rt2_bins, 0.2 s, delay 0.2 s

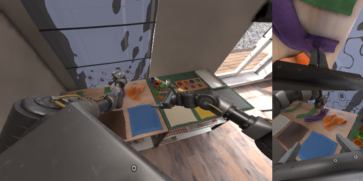R 510 147 969, 0 79 -62, 100 0 0, 110. L 586 556 770, 17 12 -98, 66 72 21, 4. Base. Head 34 49. Camera 115 44 1500, 54 37 -75, 56 -83 0

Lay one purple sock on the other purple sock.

0 128 128 128 128 128 128 0 132 133 122 128 129 128 255 128 128 128 128 128
